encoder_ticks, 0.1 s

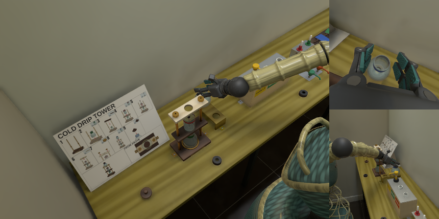R joints 126 37 52 122 44 41 89, 778 -34 933, 74 34 -58, 41 -91 0, 63. Torso joints 481. Camera -29 366 1885, 62 -14 -77, -35 -93 -10
3483,2474,2642,3437,2552,2515,3061,63,481

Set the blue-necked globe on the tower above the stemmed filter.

3465,2469,2644,3430,2532,2517,3070,63,481
